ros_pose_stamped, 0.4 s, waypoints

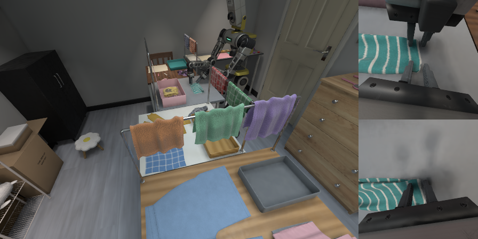R 462 -110 794, -1 10 -99, 13 -99 -10, 28. L 385 -114 797, 71 -5 -70, -14 -99 -7, 26. Base. Camera 883 1452 1583, -12 -76 -64, -98 21 -6
right_pose: {position: {x: 0.4623, y: -0.1098, z: 0.7944}, orientation: {x: -0.997, y: -0.066, z: 0.002, w: 0.050}}
right_gripper: {position: 0.0276}
left_pose: {position: {x: 0.3855, y: -0.1141, z: 0.7968}, orientation: {x: -0.920, y: 0.079, z: -0.384, w: 0.005}}
left_gripper: {position: 0.0257}
base: {forward: 0.0000, left: 0.0000, turn_left: 0.000}

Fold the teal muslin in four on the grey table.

right_pose: {position: {x: 0.4618, y: -0.1080, z: 0.7933}, orientation: {x: -0.996, y: -0.066, z: 0.003, w: 0.054}}
right_gripper: {position: 0.0246}
left_pose: {position: {x: 0.3859, y: -0.1118, z: 0.7957}, orientation: {x: -0.920, y: 0.079, z: -0.384, w: 0.006}}
left_gripper: {position: 0.0227}
base: {forward: 0.0001, left: 0.0000, turn_left: 0.000}
